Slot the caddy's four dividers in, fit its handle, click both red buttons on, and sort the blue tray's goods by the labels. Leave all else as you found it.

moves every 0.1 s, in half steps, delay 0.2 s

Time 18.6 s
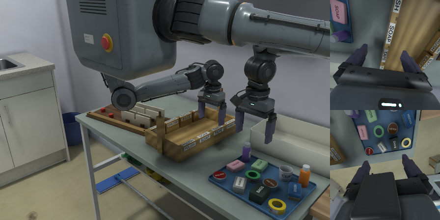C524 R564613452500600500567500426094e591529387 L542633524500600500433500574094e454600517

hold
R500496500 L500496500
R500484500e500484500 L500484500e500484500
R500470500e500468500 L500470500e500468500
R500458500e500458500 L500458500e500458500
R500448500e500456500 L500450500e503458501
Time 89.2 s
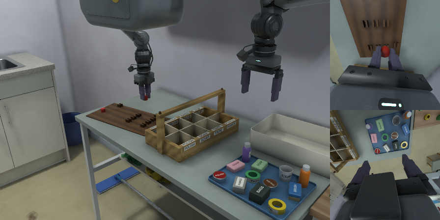C524 R569583465500600500567500426094e596500400 L474632595500600500575500566024e420512608

L602462481
L602464481e590502504
L602464481
L602462481
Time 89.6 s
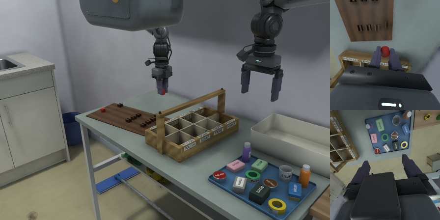C524 R569583465500600500567500426094e596500400 L497624591500600500575500566024e437514610

L601462479
L602462481
L603462480
L603466480
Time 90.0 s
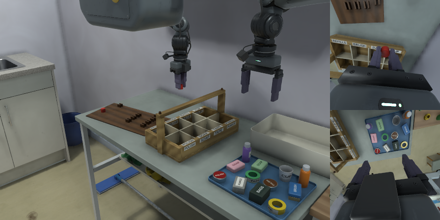C524 R569583465500600500567500426094e596500400 L519615587500600500575500566024e457513608

L603468480e593488467
L605476479e596486459
L608484480
L605496479
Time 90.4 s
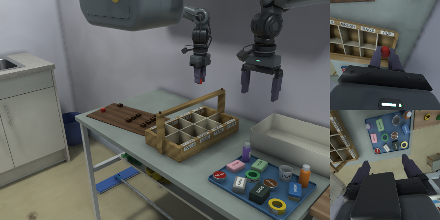C524 R569583465500600500567500426094e596500400 L542609583500600500575500566024e477511600

L595506482
L563520488
L529528495
L505522502
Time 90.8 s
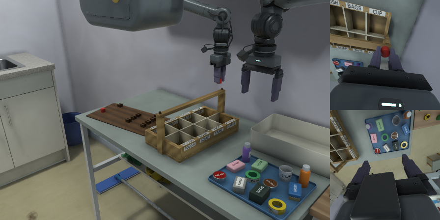C524 R569583465500600500567500426094e596500400 L562610579500600499575501566024e495512587

hold
hold
L500500500
hold
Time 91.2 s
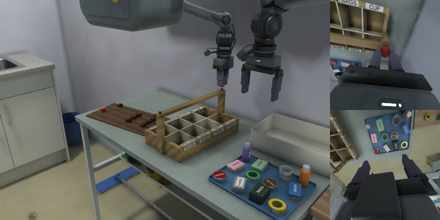C524 R569583465500600500567500426094e596500400 L563613579500600500575500566024e496513585

hold
hold
L502506499
L502514499
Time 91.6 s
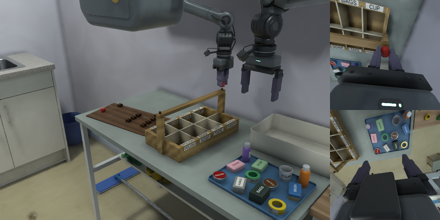C524 R569583465500600500567500426094e596500400 L563613579500600500575500566024e496514585

L501520497
L501520497
L500520500
L500520500
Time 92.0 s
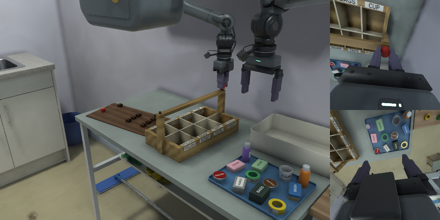C524 R569583465500600500567500426094e596500400 L563616578500600500575500566024e497516584

L500524500
L500530500
L499530498
hold
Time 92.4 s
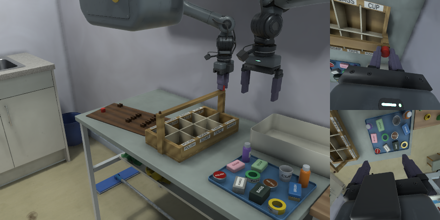C524 R569584465500600500567500426094e596500400 L563617579500600500575501566025e498516582

hold
hold
L500516500
L500508500
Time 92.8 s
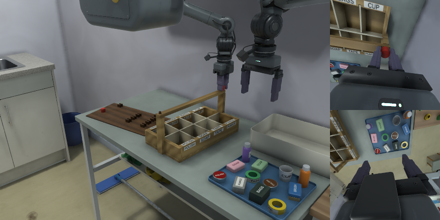C524 R569584465500600500567500426094e596500400 L563618579500600500575501566024e498517582

L500500500
L500494500
L500492500
hold
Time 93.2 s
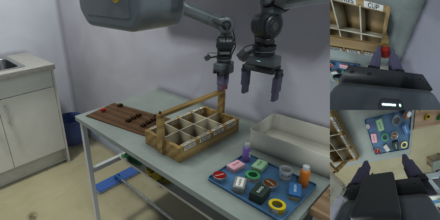C524 R569583465500600500567500426094e596500400 L563618579500600500575500566024e497517583

hold
hold
L501498502
L501502502500502500510
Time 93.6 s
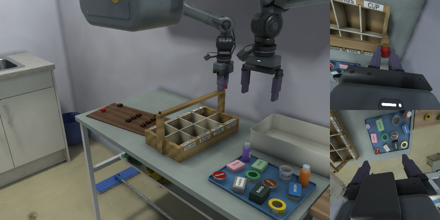C524 R569583465500600500567500426094e596500400 L563618578500600500575500566024e497516583

hold
L500498500500500500500
hold
L500498500
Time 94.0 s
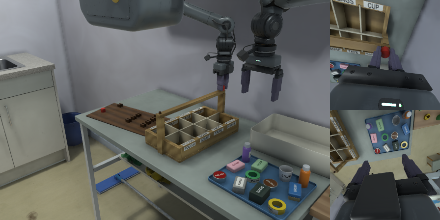C524 R569583465500600500567500426094e596500400 L563618579500600500575500566034e497516583

L500484500
L496468502
L479454508
L456454514
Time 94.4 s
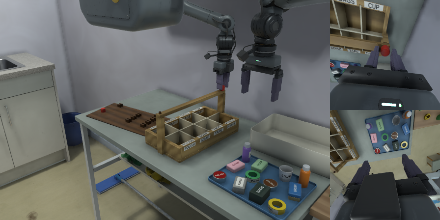C524 R569583465500600500567500426094e596500400 L563614579500600500575500566034e496515585

L429480522e438482560
L407512528500500500512
L396524529
L395526530
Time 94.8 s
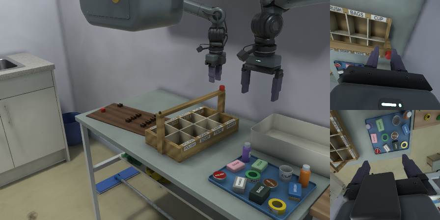C524 R569583465500600500567500426094e596500400 L549609583500600500575499566034e483511597

L397526531
L397526531
L398524532
L397524531
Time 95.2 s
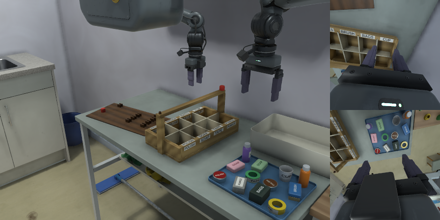C524 R569583465500600500567500426094e596500400 L526615590500600500575499566046e462513606

L398524532e413492517
L397524531
L398524532
L395526531
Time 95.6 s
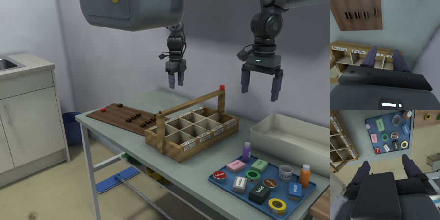C524 R569583465500600500567500426094e596500400 L503620597500600500575500566046e442512610

L397524531
L397524531
L397524531
L398524532
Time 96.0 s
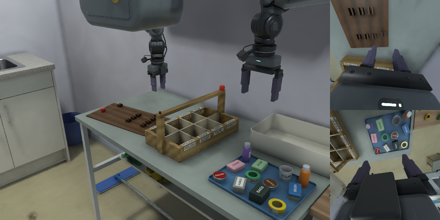C524 R569583465500600500567500426094e596500400 L480626603500600500575500566046e422510609

L400524532e438480485
L397524531
L398524532
L395524531
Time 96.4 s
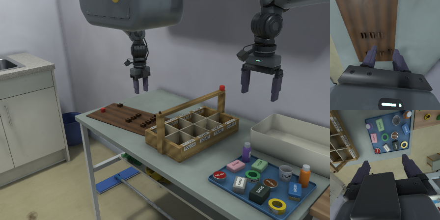C524 R569583465500600500567500426094e596500400 L458631610500600500575500566046e407506605

L397524531
L398524532
L398524532
L397524531
